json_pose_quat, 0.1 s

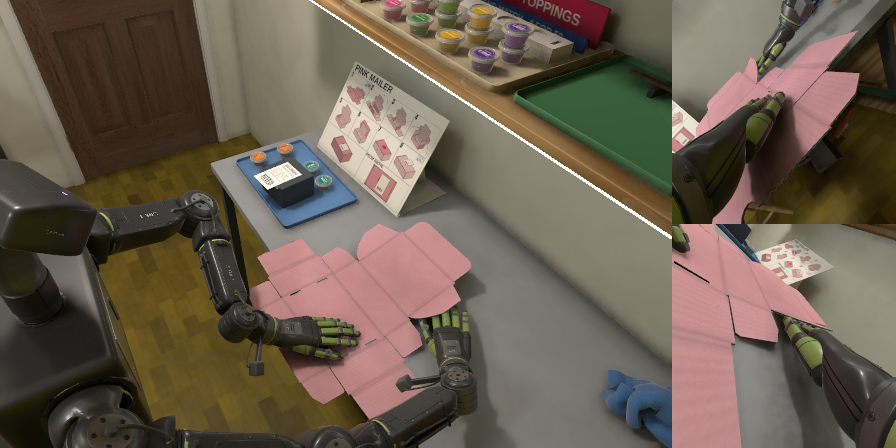R 701 -162 772, 34 28 -90, 45 79 42, 29, tips 55 104 74, 26 141 100, 4 154 102, -17 145 98, -40 123 85. L 444 -30 759, 26 -7 -96, -92 30 -27, 31, tips 56 -104 74, 27 -145 95, 4 -155 98, -18 -146 96, -39 -121 88. Base. Camera 165 -611 1775, 36 64 -68, 87 -50 0
{"right": {"position": [0.701, -0.162, 0.772], "rotation": [0.127, 0.264, 0.938, 0.188], "gripper": 0.029, "thumb": [0.055, 0.104, 0.074], "index": [0.026, 0.141, 0.100], "middle": [0.004, 0.154, 0.102], "ring": [-0.017, 0.145, 0.098], "little": [-0.040, 0.123, 0.085]}, "left": {"position": [0.444, -0.030, 0.759], "rotation": [0.083, -0.583, 0.801, -0.106], "gripper": 0.031, "thumb": [0.056, -0.104, 0.074], "index": [0.027, -0.145, 0.095], "middle": [0.004, -0.155, 0.098], "ring": [-0.018, -0.146, 0.096], "little": [-0.039, -0.121, 0.088]}, "base": [0.000, 0.000, 0.000]}

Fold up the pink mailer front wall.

{"right": {"position": [0.710, -0.155, 0.799], "rotation": [0.209, 0.207, 0.934, 0.204], "thumb": [0.056, 0.104, 0.074], "index": [0.026, 0.144, 0.097], "middle": [0.005, 0.154, 0.101]}, "left": {"position": [0.442, -0.030, 0.754], "rotation": [0.073, -0.583, 0.803, -0.093], "gripper": 0.028, "index": [0.027, -0.141, 0.099], "middle": [0.005, -0.151, 0.104], "ring": [-0.017, -0.142, 0.099], "little": [-0.040, -0.123, 0.084]}}
